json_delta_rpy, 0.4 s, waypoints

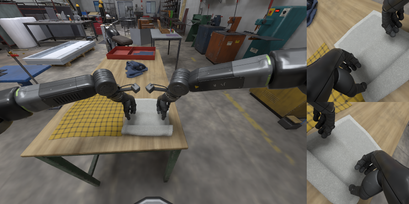R 510 -45 872, -29 7 -96, 94 22 -27, 40, tips 15 19 124, 21 74 125, 4 74 125, -13 75 121, -27 77 109. L 513 110 872, -28 -7 -96, -94 23 26, 40, tips 15 -20 125, 21 -74 126, 4 -74 125, -13 -75 122, -28 -77 109. Base. Camera 168 0 1268, 74 -1 -67, -1 -100 0

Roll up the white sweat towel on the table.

{"right": {"position": {"x": -57.5, "y": 1.9, "z": -10.8}, "rotation": {"roll": -0.1, "pitch": -27.3, "yaw": 0.1}, "grip": 0.43, "thumb": {"thumb_x": 0.1, "thumb_y": -1.0, "thumb_z": 0.0}, "index": {"index_x": 0.0, "index_y": 0.6, "index_z": -0.1}, "middle": {"middle_x": 0.0, "middle_y": 0.6, "middle_z": 0.0}, "ring": {"ring_x": 0.0, "ring_y": 0.6, "ring_z": 0.0}, "little": {"little_x": 0.1, "little_y": 0.6, "little_z": 0.0}}, "left": {"position": {"x": -53.4, "y": 1.5, "z": -11.1}, "rotation": {"roll": 0.3, "pitch": -27.3, "yaw": -0.2}, "grip": 0.43, "thumb": {"thumb_x": 0.1, "thumb_y": 1.3, "thumb_z": 0.0}, "index": {"index_x": 0.0, "index_y": -0.8, "index_z": 0.0}, "middle": {"middle_x": 0.0, "middle_y": -0.9, "middle_z": 0.1}, "ring": {"ring_x": 0.0, "ring_y": -0.8, "ring_z": -0.1}, "little": {"little_x": 0.1, "little_y": -0.7, "little_z": -0.1}}, "base": {"forward": -0.1, "left": 0.1, "turn_left": 0.0}}
